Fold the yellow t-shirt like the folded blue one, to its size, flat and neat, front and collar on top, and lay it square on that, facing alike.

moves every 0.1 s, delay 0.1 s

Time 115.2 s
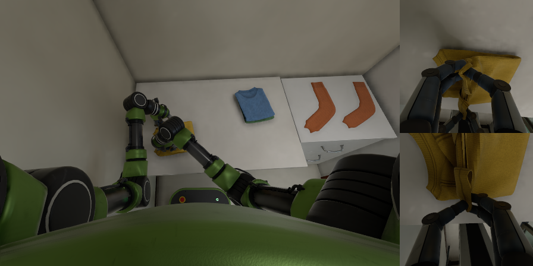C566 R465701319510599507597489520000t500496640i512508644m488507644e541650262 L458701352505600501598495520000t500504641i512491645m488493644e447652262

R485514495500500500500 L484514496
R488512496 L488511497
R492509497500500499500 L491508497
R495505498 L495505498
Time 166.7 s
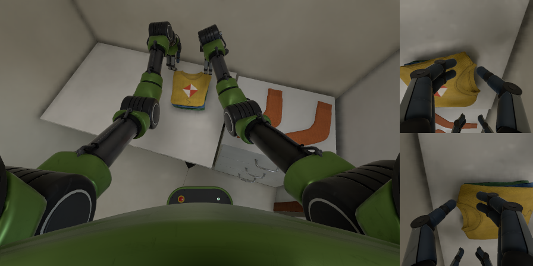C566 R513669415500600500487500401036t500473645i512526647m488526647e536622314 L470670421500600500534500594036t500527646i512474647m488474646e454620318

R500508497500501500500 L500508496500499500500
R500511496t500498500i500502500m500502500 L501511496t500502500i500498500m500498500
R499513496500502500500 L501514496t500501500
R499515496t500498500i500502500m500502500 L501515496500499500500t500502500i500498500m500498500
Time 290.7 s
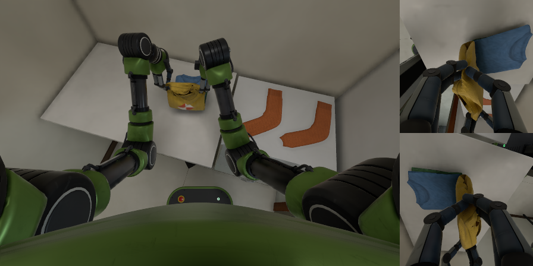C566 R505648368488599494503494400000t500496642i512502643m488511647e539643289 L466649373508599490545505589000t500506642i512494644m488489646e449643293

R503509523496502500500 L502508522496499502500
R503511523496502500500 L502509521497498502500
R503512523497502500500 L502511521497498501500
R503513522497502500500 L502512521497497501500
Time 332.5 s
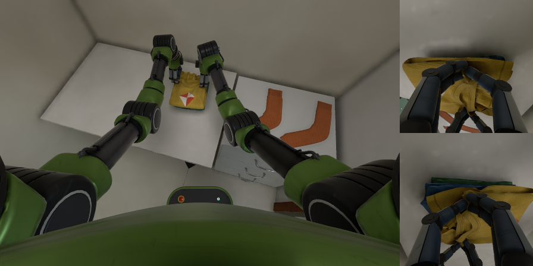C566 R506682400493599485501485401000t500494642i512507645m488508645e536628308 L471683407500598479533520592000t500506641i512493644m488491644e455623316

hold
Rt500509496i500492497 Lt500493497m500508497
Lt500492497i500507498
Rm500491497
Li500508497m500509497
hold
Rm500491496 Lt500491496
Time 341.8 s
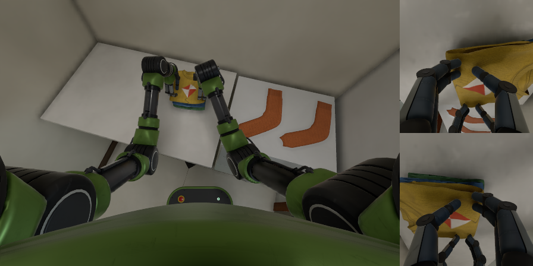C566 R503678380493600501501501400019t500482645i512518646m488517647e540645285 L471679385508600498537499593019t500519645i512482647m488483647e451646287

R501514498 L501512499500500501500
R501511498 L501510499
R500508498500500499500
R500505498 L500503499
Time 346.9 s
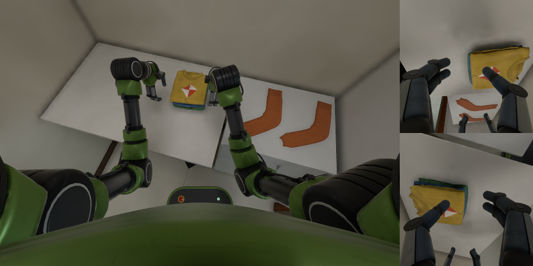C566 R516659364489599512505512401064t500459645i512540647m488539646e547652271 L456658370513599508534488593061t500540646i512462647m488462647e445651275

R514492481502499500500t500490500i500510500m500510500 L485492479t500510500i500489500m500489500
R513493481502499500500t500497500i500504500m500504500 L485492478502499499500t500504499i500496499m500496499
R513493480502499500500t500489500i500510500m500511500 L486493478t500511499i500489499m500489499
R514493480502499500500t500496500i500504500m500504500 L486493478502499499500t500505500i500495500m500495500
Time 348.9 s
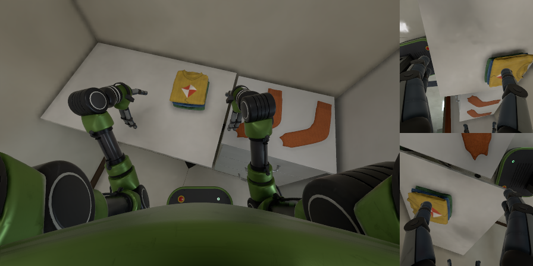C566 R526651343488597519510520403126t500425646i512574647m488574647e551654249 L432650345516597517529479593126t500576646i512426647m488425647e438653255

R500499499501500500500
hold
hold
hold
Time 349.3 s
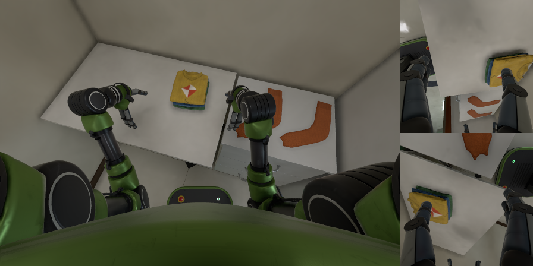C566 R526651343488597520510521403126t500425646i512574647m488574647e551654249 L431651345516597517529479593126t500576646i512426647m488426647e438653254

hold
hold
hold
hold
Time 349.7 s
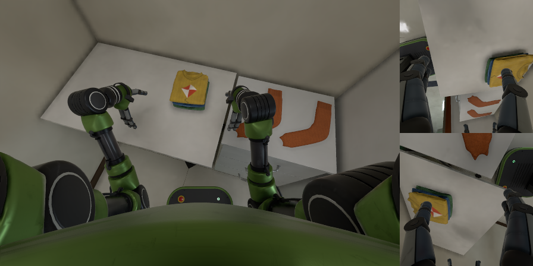C566 R526651343488597520510521403126t500425646i512574647m488574647e551654249 L431651345516597517529479593126t500576646i512426647m488426647e438653255

hold
hold
hold
hold
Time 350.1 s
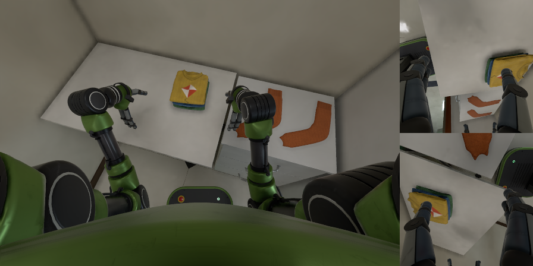C566 R526651343488597520510521403126t500425646i512574647m488574647e551654249 L431651345516597517529479593126t500576646i512426647m488426647e438653255

done
